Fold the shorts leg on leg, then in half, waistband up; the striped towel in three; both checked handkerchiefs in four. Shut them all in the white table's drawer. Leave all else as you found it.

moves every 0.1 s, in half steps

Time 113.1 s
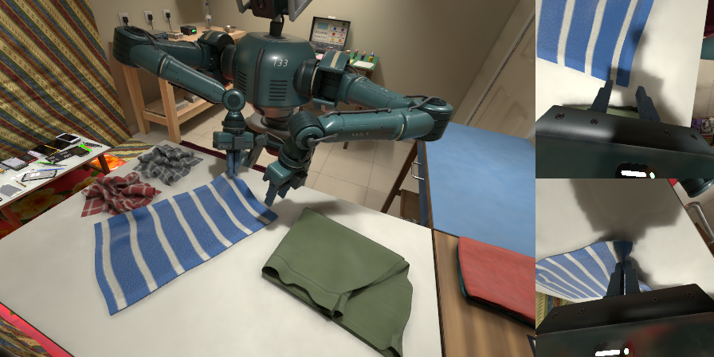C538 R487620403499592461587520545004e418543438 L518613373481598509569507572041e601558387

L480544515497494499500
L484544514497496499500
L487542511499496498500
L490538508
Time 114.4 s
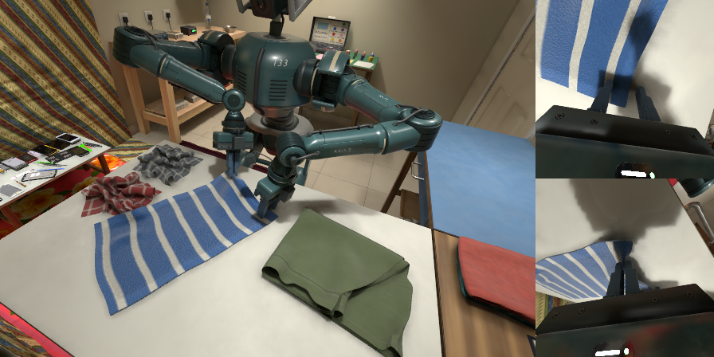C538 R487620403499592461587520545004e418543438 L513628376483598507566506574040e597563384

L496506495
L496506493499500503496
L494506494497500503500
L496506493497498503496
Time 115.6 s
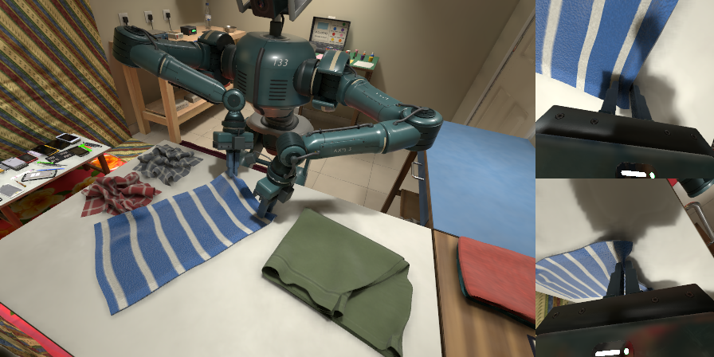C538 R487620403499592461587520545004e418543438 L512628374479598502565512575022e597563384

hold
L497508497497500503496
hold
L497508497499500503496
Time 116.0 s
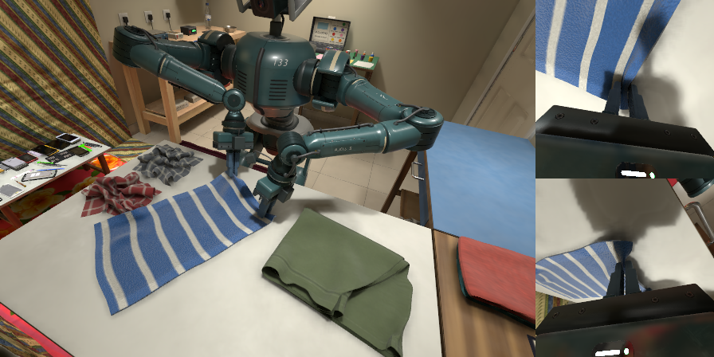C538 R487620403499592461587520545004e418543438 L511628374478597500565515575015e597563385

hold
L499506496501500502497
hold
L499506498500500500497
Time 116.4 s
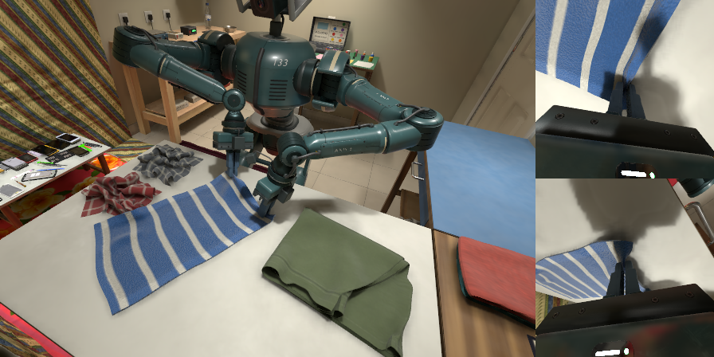C538 R487620403499592461587520545004e418543438 L511628374477597500565515575009e598563385

hold
L500506500
hold
L500506500500500500500
L500504500
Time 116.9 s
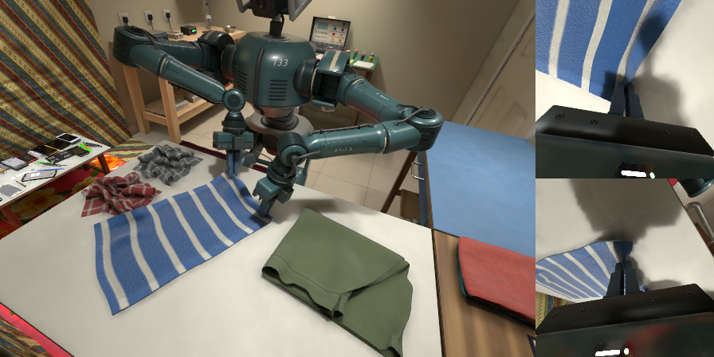C538 R487620403499592461587520545004e418543438 L511628373477597500565516575005e598563385

R497498499500498500500 L502502499
R497496499502496499500 L502494499
R496494499502494499500 L503486501
R496490499503492501500e496484508 L501478502498502501500
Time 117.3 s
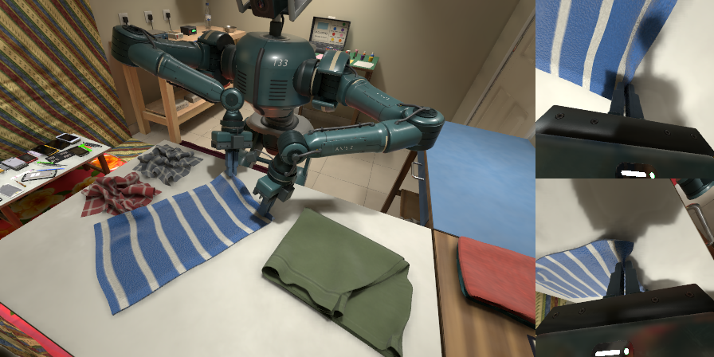C538 R486619403501592462586519548004e417543439 L511626374477597500565516575005e598563385

R494486500503490501500e493482511 L501470502
R493480498503486501500 L501462502499502503500
R490476497501486502500 L501454502
R490468495499486504500 L500448500497496503500
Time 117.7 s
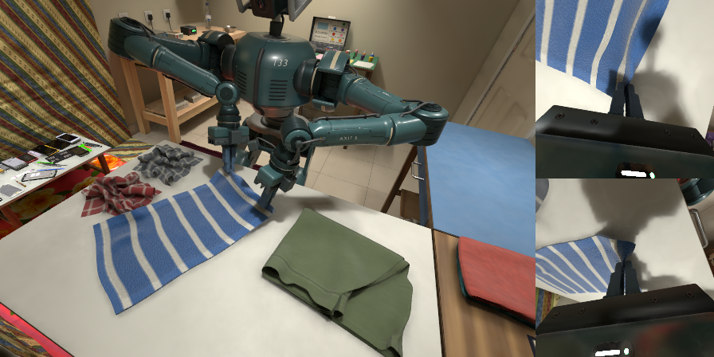C538 R484614403503593463581520556004e415539442 L511618374475597499565518574005e599560386

R489460493499486504500 L500442500495492504500
R488450489497486503500 L499436498495490504500
R488444489497488503500 L497434499495490504500e504468505
R487440487497488503500 L497434497495490504500
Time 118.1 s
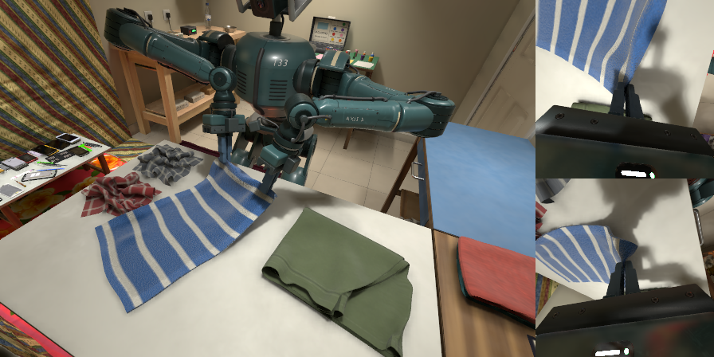C538 R482605401504592461575523562004e412535446 L511607374473596494560522577005e601555387

R487436486497488503500 L497432497495490504500
R486432484495486504500 L497430497495490504500
R486432484495486504500e492470526 L494432496495490504500
R486430484497488503500 L494430496496490506500
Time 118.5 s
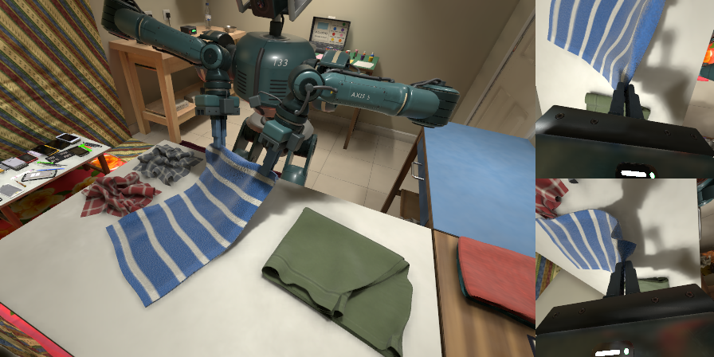C538 R479592398505591459568527568004e410529452 L510592373471595488553526580005e601549387

R487430481497488503500 L494432496496490506500
R487434481497488503500 L496432495495490504500
R485434480497488503500 L496432493496490501500
R487436479496490501500 L494432494496490501500
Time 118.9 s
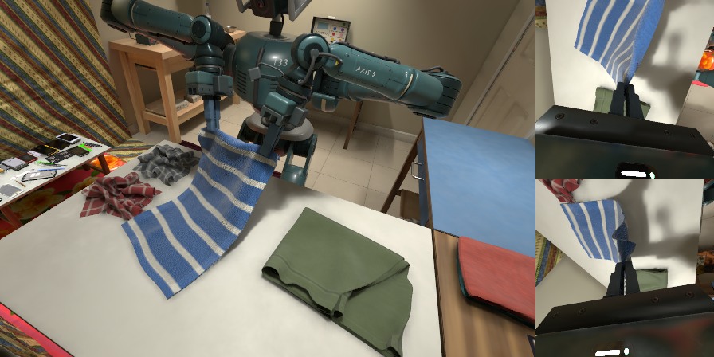C538 R476577394507590458562529573004e408525456 L509578372470594483547530583005e599544388

R487436479498490501500 L493432492498492501500e484466501
R486434477498490501500 L495432491498492501500e484464503
R484432478499490503500 L494432489498492501500e482464504
R485432475499490503500 L492434490499490503500
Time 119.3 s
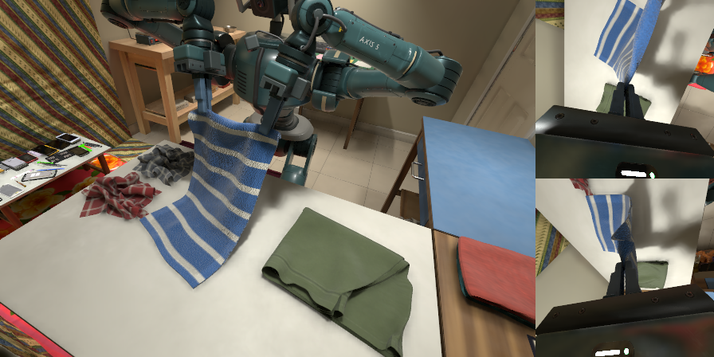C538 R473562389509590457555531577004e409523457 L508562369470593479541532586005e596537388

R487432475498490501500 L492432490499490503500
R485438475498492501500 L492436490498492501500
R486442477498492501500 L494440489498492501500
R489450479498492501500 L494450489498492501500
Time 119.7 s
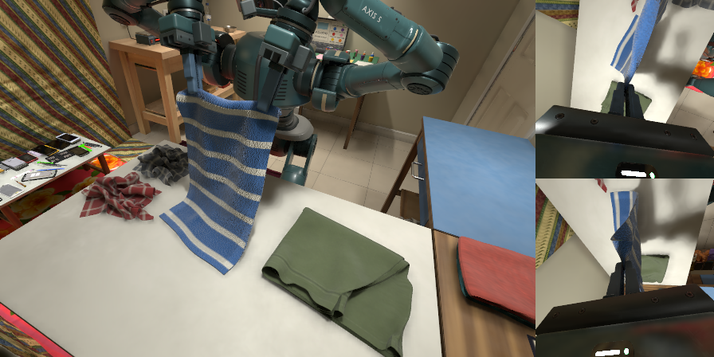C538 R470550385511590457551532580004e411521457 L506550368471593477536533587005e591531389

R492454482498494501500 L494456489498494501500
R493464485498496501500 L496466493498496501500
R494472489498496501500 L498472494
R496482493 L499482496500498500500
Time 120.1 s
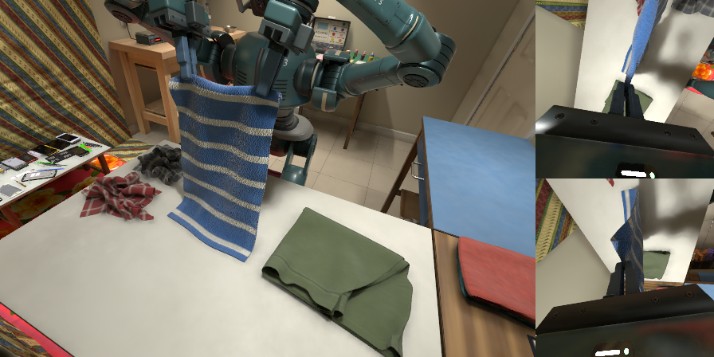C538 R468542382513589457548533582004e413519456 L506542366471592475533534588005e587528389

R496488495500498500500 L497490497500498500500
hold
L500498500
R502500499
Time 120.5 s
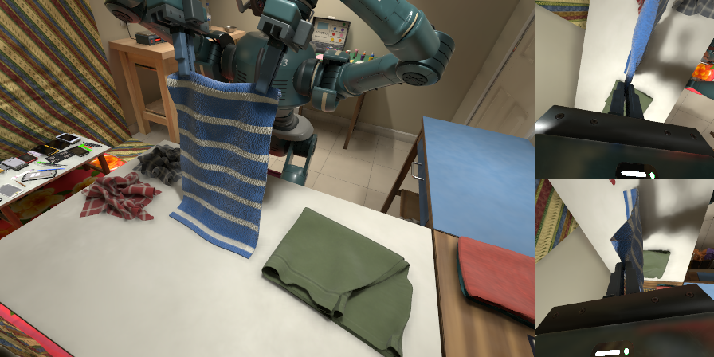C538 R468541381513589457547533582004e413519456 L505541366471592475532534588005e586527389

hold
R500500500
hold
hold
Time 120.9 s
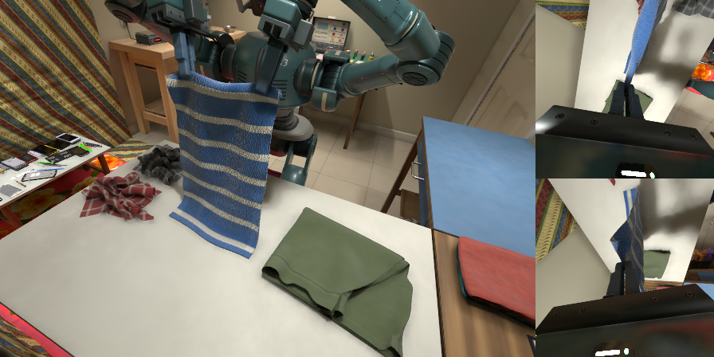C538 R468541381513589457547532582004e414519456 L505541366471592475532534588005e587527389

hold
hold
hold
hold
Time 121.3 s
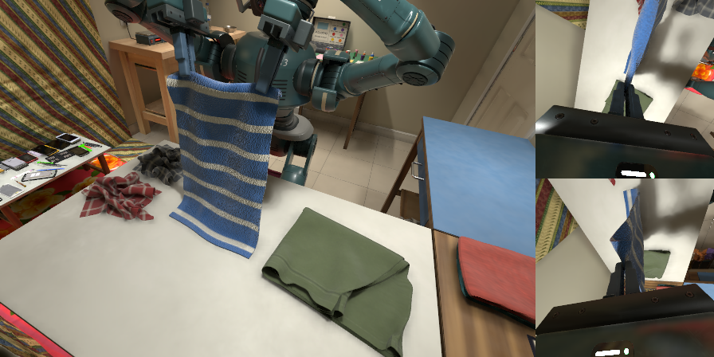C538 R468541381513589457547532582004e414519456 L505541366471592475532534588005e587527389

hold
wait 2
R501502502 L500502500
R501504504 L501504502
R504510505502500499500 L504510505502500499500
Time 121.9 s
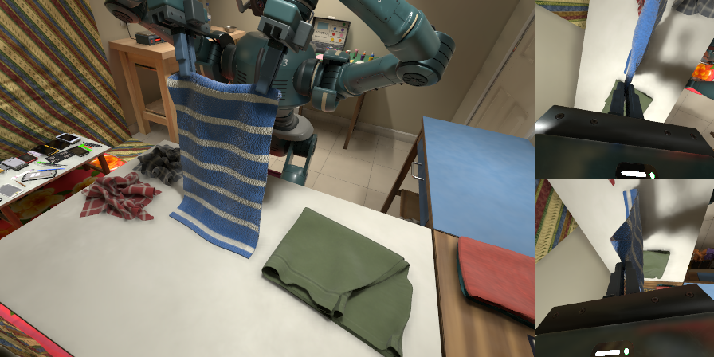C538 R468541382513589457547532582004e413519456 L505542366471592475532534588005e587527389

R505514509 L507514508
R509520514504500499500e496498506 L508518510504502499500e513504502
R510524518 L509522514504502499500
R511528520504500499500 L510528516504502499500
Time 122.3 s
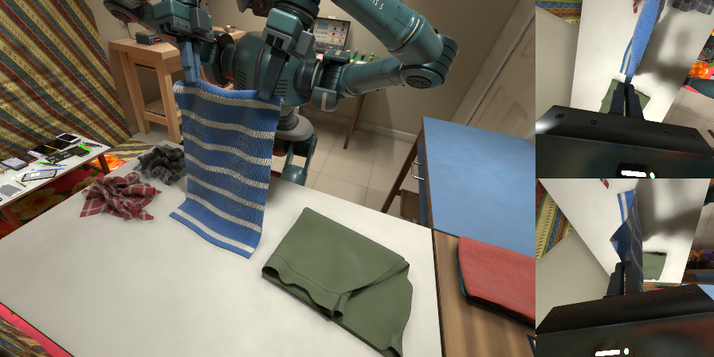C538 R470546385514590459548530582004e412519457 L507546368472593477533532589005e589528389

R511534521506500498500 L513534519506502498500
R515536525506500498500 L513536521506504498500
R515538526506500498500 L513538521505504496500
R515538526505500496500 L514540523505504496500
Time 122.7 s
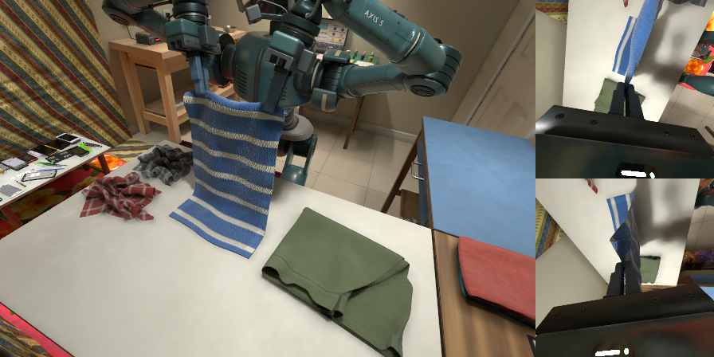C538 R473552389515591462548527583004e410521457 L510553372473594481536528589005e593532389

R515538525505500496500 L513538521508504497500
R515538526506500498500 L514538523508504497500
R515538526506500498500 L514538523506502498500
R515538525508500497500 L514538523506502498500e518514504
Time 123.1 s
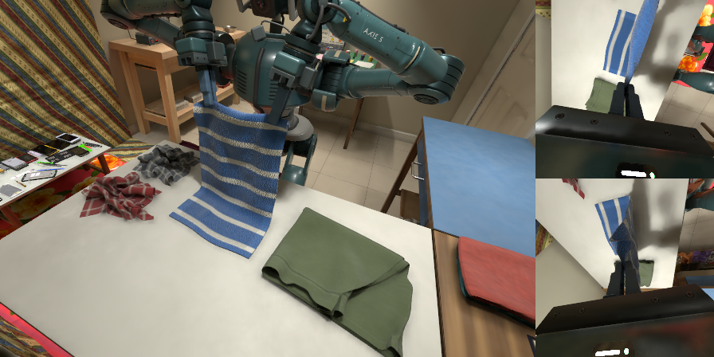C538 R476560394516592465549523584004e408523457 L512561377474595485538524589005e597536389

R513538525508500497500 L513538521505504496500e516510505
R515536525505500496500 L511536521505504496500
R513536525505500496500 L511536521506504498500
R513538525506502498500 L514536523508504497500
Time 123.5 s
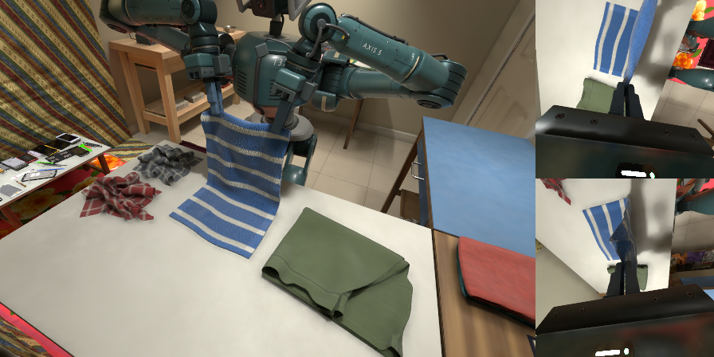C538 R479569400519593469550518585004e407526457 L515569382476596490542520589005e600539390

R512536523506500498500 L514538523508502497500
R513536525508498497500 L512536523507502496500
R513536525507498496500 L512536523507502496500
R515536526507498496500e497508499 L513536525507502496500
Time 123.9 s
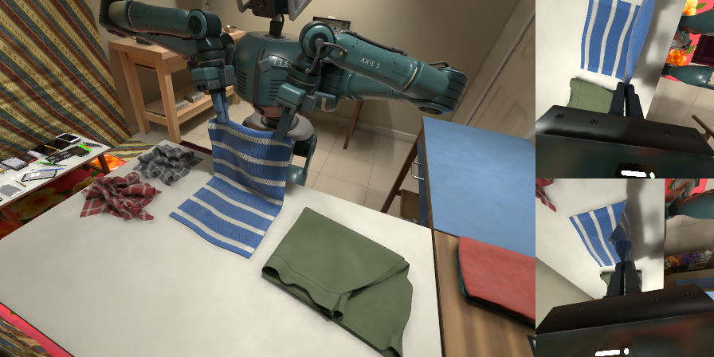C538 R482576405520594473549514586004e406529456 L518576386478597495543515589005e603542390

R516534528507498496500 L515534526507502496500
R514534529508498497500 L516534528509502495500
R514534529508498497500 L514534529509502497500
R514534529509496495500 L514534529508502497500
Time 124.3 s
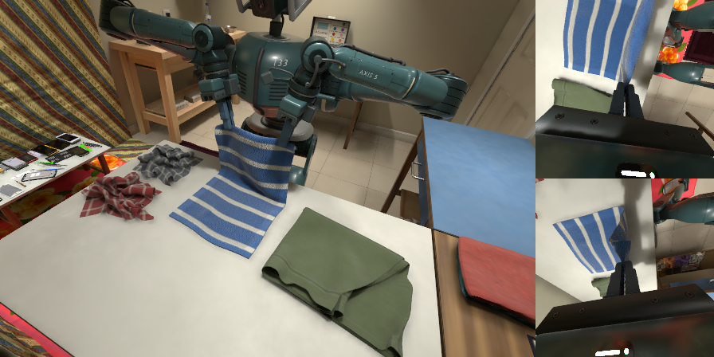C538 R485584411523595478548508587004e405530456 L521584392481598501545508589005e605546391

R514532529509496495500 L514534529507502496500e515506506
R511534526507498496500 L513534525507500496500
R512534523508498497500 L512534523509500495500
R511534521508498497500 L511536521509502495500
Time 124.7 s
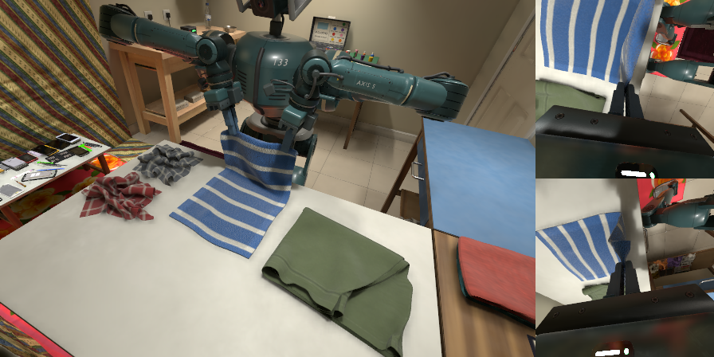C538 R488591416526595484547502588004e405534454 L524591398484598506545502589005e608548392

R510534518507498496500 L510534518507502496500
R507536515507498496500 L507534515508502497500
R504536511509496495500 L506536511509502497500
R501536504513494494500 L502536506513502494500
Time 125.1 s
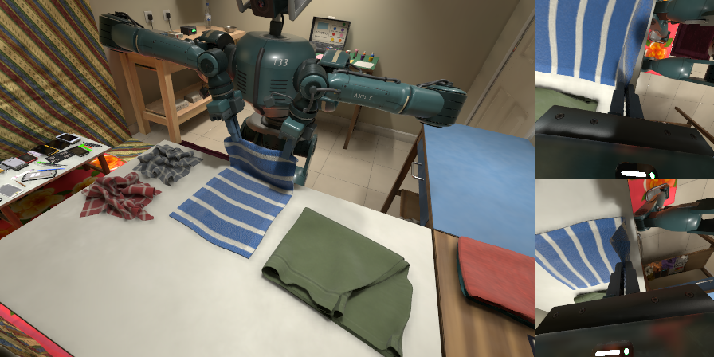C538 R489598419530595490545495589004e404538452 L526599401487598513547495588005e608551392

R499536498516494492500 L499538498516502490500
R495538491521492489500 L494538489521504489500
R492540484525492487500 L492540482525506487500
R488540477527492487500 L488540477527506487500
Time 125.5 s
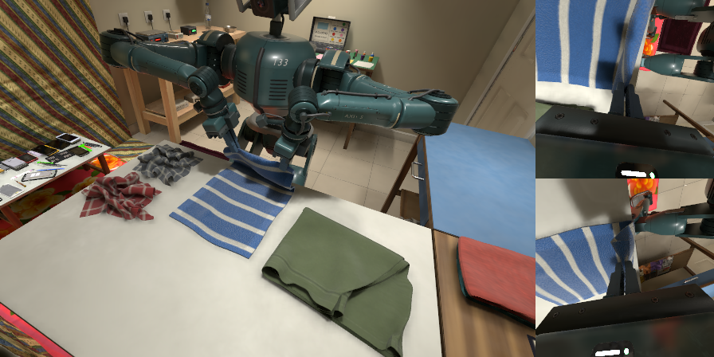C538 R488607417537593507539477589004e403548450 L524607398496596529548477584005e603554388

R487538473527490487500 L487538473527506487500
R486536471525490485500 L486536471527506487500e449516475
R486534471525490485500 L486534471525506487500e448512478
R486532471521492489500e517534482 L484532472523504488500
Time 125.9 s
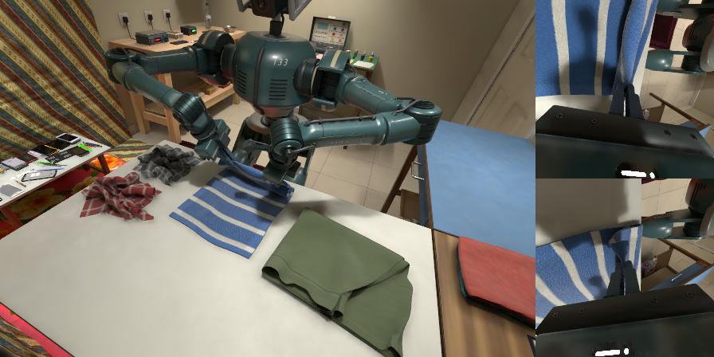C538 R485614411545585527529458586004e405559447 L521615392506588546549457576005e593558383

R486528471520494491500e521530480 L484530472520504489500e468512488
R486524471516494492500 L486526471518504490500e450520483
R487524473516494492500 L486524471516504490500
R487522473515494493500 L485520474515502493505
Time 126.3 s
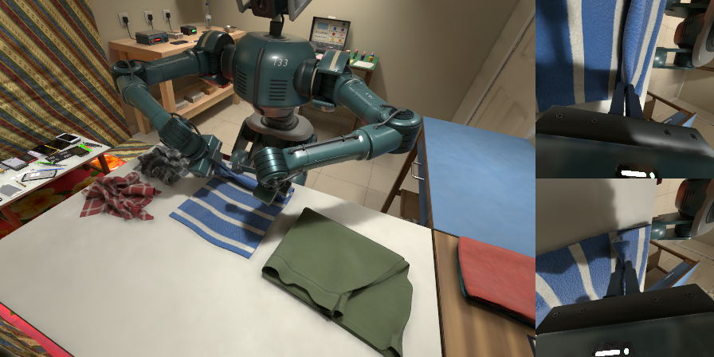C538 R482619406548579537524447582004e409565443 L519620387513582556547445569005e582562380

R488516477513494494500 L488514477513502494500
R491512480509496495500 L491512480509502495500
R492510484507498496500 L493510485507502496500
R494506489506498498500 L494506489506502498500
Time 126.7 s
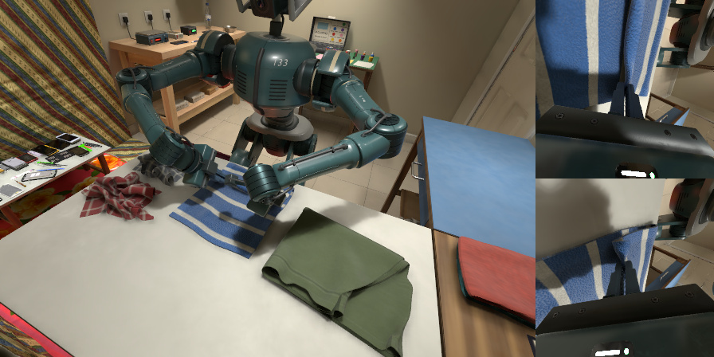C538 R480622401550574545518440578004e413569439 L516622383517576562545438564005e575565378

R496504495 L496504495504502499500
L499502496
hold
L500500500
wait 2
R499500498 L499500498
